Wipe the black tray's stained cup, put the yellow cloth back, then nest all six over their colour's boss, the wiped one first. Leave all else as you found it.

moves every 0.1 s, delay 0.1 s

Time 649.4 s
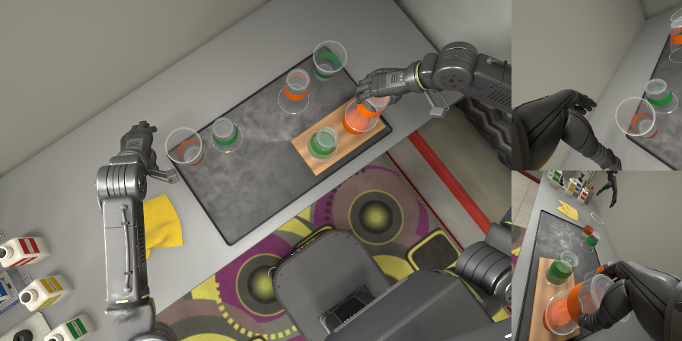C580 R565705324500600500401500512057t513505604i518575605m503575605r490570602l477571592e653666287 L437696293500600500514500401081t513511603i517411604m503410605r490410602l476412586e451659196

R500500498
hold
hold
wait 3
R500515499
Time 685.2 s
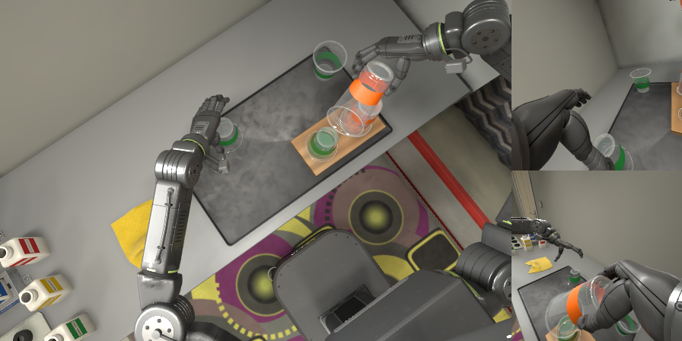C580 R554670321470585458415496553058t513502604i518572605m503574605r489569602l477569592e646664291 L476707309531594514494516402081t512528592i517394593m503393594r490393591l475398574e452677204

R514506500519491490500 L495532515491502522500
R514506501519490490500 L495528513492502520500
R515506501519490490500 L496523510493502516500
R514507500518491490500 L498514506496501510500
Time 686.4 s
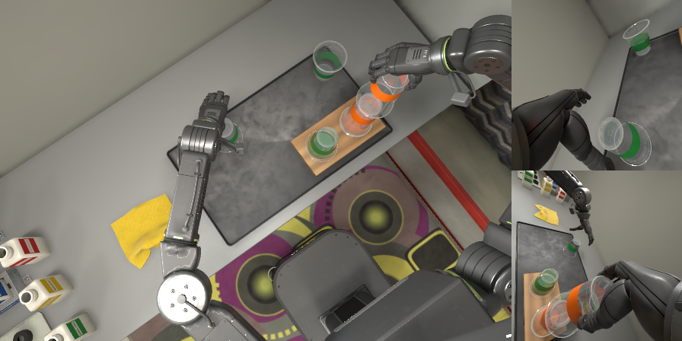C580 R565677324500600500404500529058t513502604i518572605m503574605r489569602l477569592e649663289 L473720316500600500488500401081t512528592i517394593m503393594r490393591l475398574e462675218

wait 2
R500515498
R500529498
R500542498
R500546498
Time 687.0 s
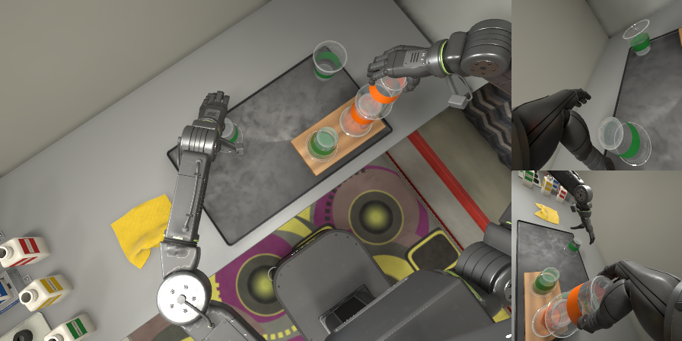C580 R565681323500600500404500529058t513502604i518572605m503574605r489569602l477569592e650664288 L473720315500600500488500401081t512528592i517394593m503393594r490393591l475398574e462675218

R499549498
R499549498
R499549498
R500547498
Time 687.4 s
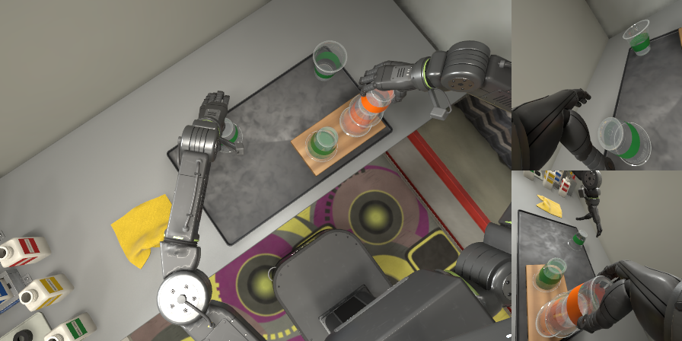C580 R565698323500600500404500529058t513502604i518572605m503574605r489569602l477569592e653670287 L473720316500600500488500401081t512528592i517394593m503393594r490393591l475398574e462675218

R500542498
R500536498
R500527498
R500519498
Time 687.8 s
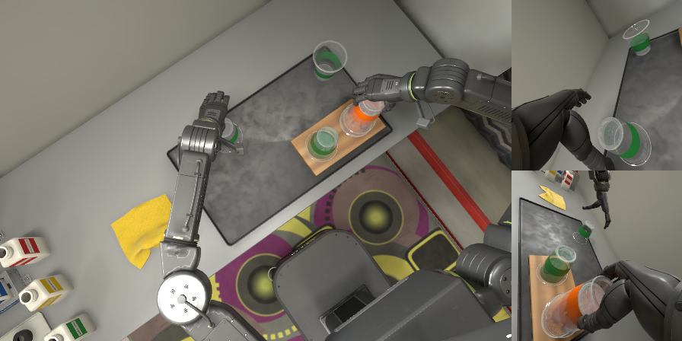C580 R565713323500600500404500529058t513502604i518572605m503574605r489569602l477569592e655674287 L473720316500600500488500401081t512528592i517394593m503393594r490393591l475398574e462675218

R500511498
hold
hold
hold
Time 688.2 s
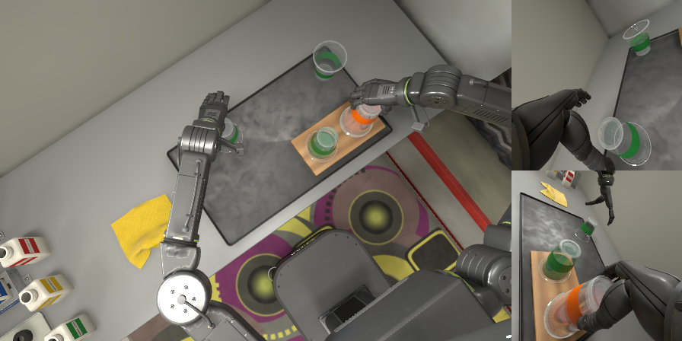C580 R564718323500600500404500529058t513502604i518572605m503574605r489569602l477569592e655675286 L473720315500600500488500401081t512528592i517394593m503393594r490393591l475398574e462675218

hold
Rt500504501i499498500m500499500 L500511498t500498502i500502502m500503502r500502502l501503503
Rt500501500i500499500 L500522499t500493506i500508506m500509506r500507506l501508507
Rt500499500i500501500m500501500r500501500 L500531499t500489507i500512508m500512508r500511508l501511510
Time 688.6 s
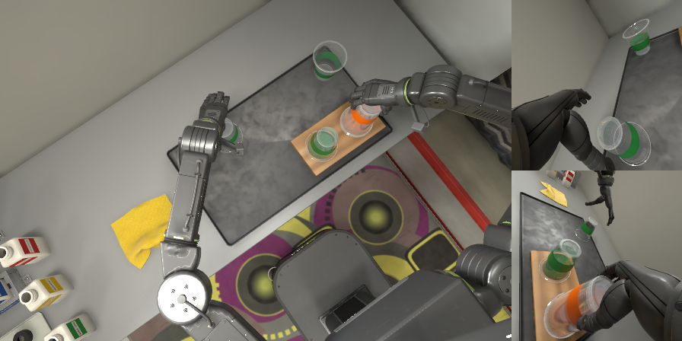C580 R565718323500600500404500529059t513501605i518572605m503574605r489569602l477569592e655675286 L473722315500600500488500401081t512527593i517395594m503395595r490394592l476401576e462675218

Ri500502500m500502500r500502500l500502500 L500533499t500490506i500513508m500512508r500512508l500511508
Rt500498500i500502500m500502500r500503500 L500531499t500493504i500512507m500512506r500513506l500508505
Rt500498500i500503500m500503500r500503500l500503500 L500525499t500496503i500505503m500505503r500508503l500504503
Rt500495500i500507500m500506500r500507500l501503500 L500516498t500496502i500504502m500505501r500505501l500501501
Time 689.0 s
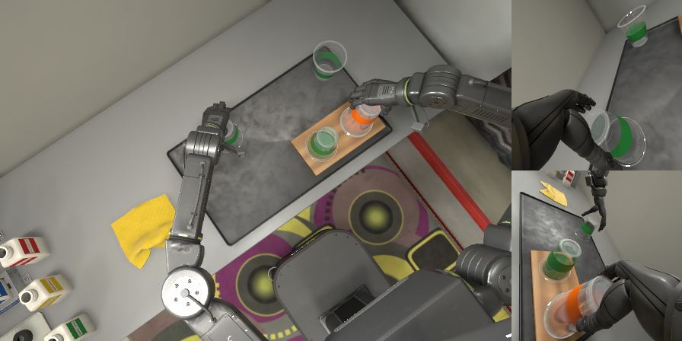C580 R565718323500600500404500529063t513499604i518574605m503576605r489572602l477571592e655675286 L473733316500600500488500401081t512516601i517410604m503410605r490409601l477414586e462681219

Rt500491499i500511500m500511500r500513500l500511496 L500508498t500493503i500504501m500504500r500503500
Rt500492499i500509500m500511500r500514500l500511496 Lt500493502l500501500
Ri500506499l500510495
Ri500504499r500506500l500506497 Lt500499500i500501500m500501500
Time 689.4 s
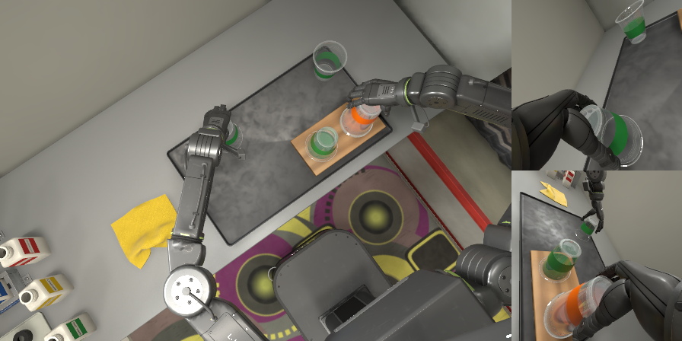C580 R565718323500600500404500529080t513490603i518586605m503588606r489586603l477583588e655675286 L473736316500600500488500401081t512508604i517415605m503414605r490414602l477415587e463683219

Rl500504498 Lt500499500i501500500
R500496499m500501500 Lt500494500i500504500m500504500r500505500l500497499
R500482499 Lt500492501i500506500m500506500r500506500l500498500
R499466500e496490502 Lt500493500m500506500r500506500
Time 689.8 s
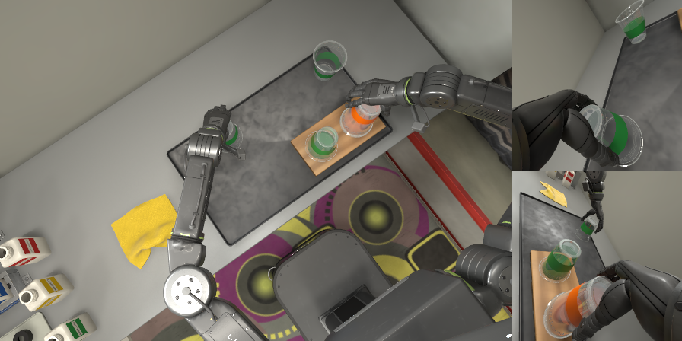C580 R565717323500600500404500529080t513489603i518589604m503589605r489590603l477588586e655675286 L473736316500600500488500401074t512504604i518418605m503417605r490416602l476413586e463683219

R497453503e491484505 Lt500494500i500505500m500506500r500506500l500502501
R493452510 Lt500495500i500505500m500505500r500506500
R486466524 Lt500494500i500505500m500505500r500506500
R479486537 Lt500498500i500505500m500505500r500506500
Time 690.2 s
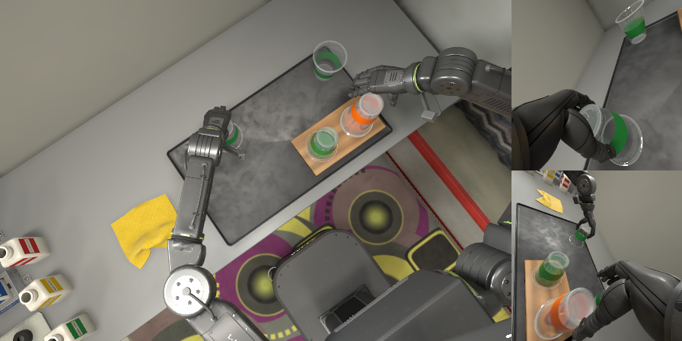C580 R563702326500600500404500529080t513489603i518589604m503590605r489590603l477588586e653671288 L473735316500600500488500401061t512497604i517424605m503424605r490424602l476415587e462683219

R475507545 Lt500498500i500501500m500501500r500505500
R474521546 Lt500492500i500503500m500501500l500505503
R475530545 Ll501510504
R476533544e457506518 Lt500491500i500504500m500502500r500501500l501514504
